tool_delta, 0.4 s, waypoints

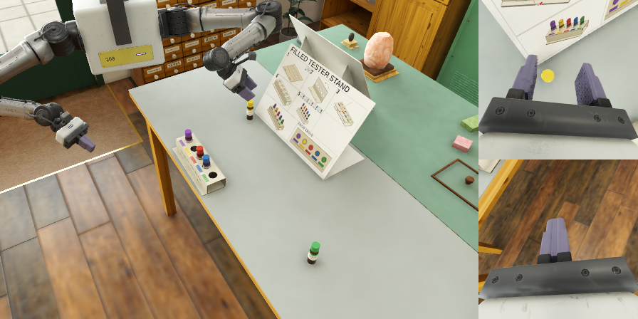R -496 922 951, 78 48 -39, -45 0 -89, 0. L 50 847 1173, 71 69 -11, -14 -1 -99, 54. Base. Camera 986, 1 72 70, 100 -1 0

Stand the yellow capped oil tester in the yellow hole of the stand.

R500500500 L506491506505499496500 B500500500
